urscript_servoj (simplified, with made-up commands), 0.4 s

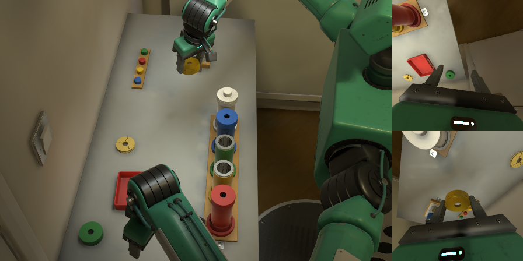R joints 109 41 -100 116 -88 92 -67, 531 -179 179, 17 -15 -97, 63 78 -1, 58. L joints 120 79 -105 121 98 -91 28, 474 399 210, 17 -4 -99, 25 97 0, 71. Torso joints 543. Camera 267 815 1085, 15 -63 -76, -97 -24 1
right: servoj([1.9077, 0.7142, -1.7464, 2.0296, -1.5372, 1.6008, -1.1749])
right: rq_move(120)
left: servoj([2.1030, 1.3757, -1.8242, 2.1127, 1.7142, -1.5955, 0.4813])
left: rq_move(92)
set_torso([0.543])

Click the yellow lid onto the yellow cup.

right: servoj([1.9294, 0.5143, -1.6962, 2.0564, -1.4331, 1.5942, -0.9730])
right: rq_move(143)
left: servoj([2.1037, 1.3759, -1.8237, 2.1125, 1.7151, -1.5960, 0.4809])
